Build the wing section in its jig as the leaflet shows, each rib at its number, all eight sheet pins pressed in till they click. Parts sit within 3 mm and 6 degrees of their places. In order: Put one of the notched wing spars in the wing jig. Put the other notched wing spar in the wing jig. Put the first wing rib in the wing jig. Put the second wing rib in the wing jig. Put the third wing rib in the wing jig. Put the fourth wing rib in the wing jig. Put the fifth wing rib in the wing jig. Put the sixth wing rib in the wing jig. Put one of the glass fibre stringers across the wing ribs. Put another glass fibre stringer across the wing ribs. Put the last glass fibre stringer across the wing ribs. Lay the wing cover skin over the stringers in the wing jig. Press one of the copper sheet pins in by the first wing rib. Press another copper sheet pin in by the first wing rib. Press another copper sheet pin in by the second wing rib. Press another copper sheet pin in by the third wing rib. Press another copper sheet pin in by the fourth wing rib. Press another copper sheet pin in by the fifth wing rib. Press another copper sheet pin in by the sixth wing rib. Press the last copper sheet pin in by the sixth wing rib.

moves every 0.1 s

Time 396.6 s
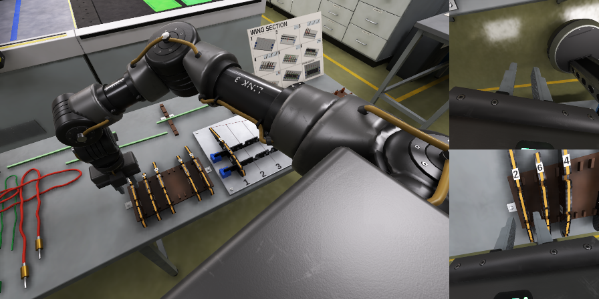C553 R428654324500600500588500547031e480558340 L362644220500600500599500512027e354552165

R507527487
R504527494
R501522499e498512496
R500517500
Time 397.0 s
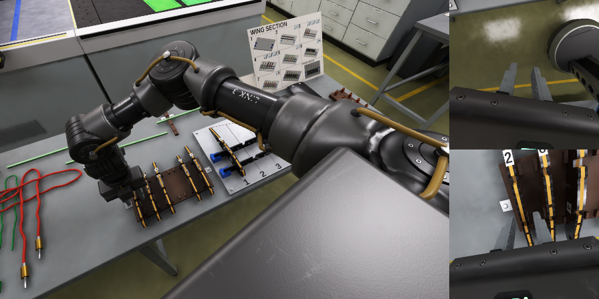C553 R430664320500600500588500547031e480566339 L362644220500600500599500512027e354552165

R500514500
R501509500
hold
R500500501
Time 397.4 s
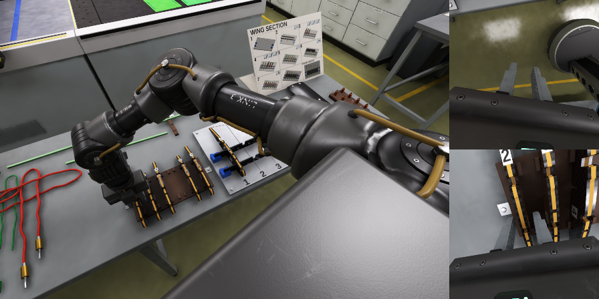C553 R430668320500600500588500547031e479568338 L362644220500600500599500512027e354552165

R500500500500500500468
hold
hold
hold
